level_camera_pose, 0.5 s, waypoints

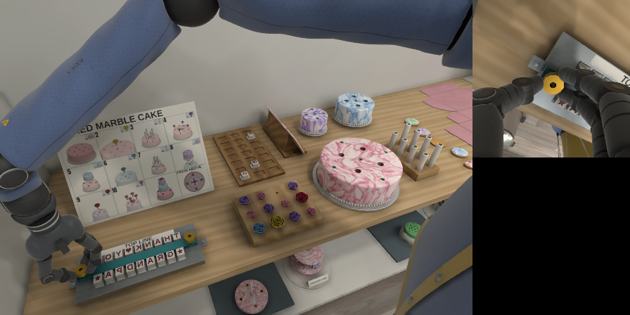R -412 655 381, 0 100 0, 68 0 74, 17, tips 0 -21 176, 15 18 177, -15 19 178. Camera 1563, -2 64 77, 100 3 0
R397664345500600500568500574017t500500500i500500500m500500500

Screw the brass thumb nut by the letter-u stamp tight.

R397664345500600500598500482003t500512496i500492497m500488496
